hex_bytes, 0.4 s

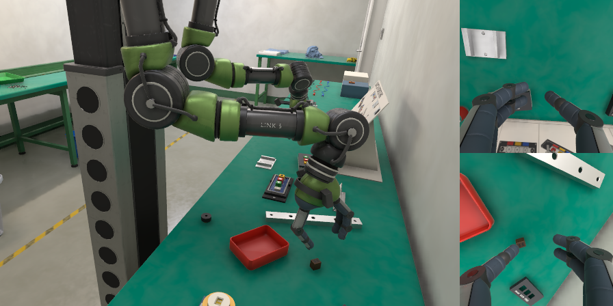R 220 421 546, 29 96 2, 92 -28 28, 52, tips 0 -35 146, 12 34 147, -12 34 146. L 260 403 1122, 0 100 0, 35 0 94, 25, tips 0 21 146, 12 -20 147, -12 -20 147. Base. Camera 490, 2 40 91, 100 -5 0

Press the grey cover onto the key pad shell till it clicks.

3667278469248405A996D800800800800800800800800800800800800800800800CC7800800800800800800800800800800800800
